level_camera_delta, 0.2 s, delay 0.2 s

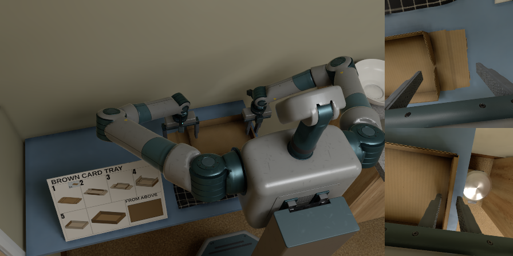R 343 1515 1051, 0 100 -1, 97 0 24, 36. L 3 1468 969, 5 100 1, -97 5 -23, 128. Base. Camera 1550, 3 82 57, 100 -4 0

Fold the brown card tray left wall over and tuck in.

R501498499 L500500500 B500500500
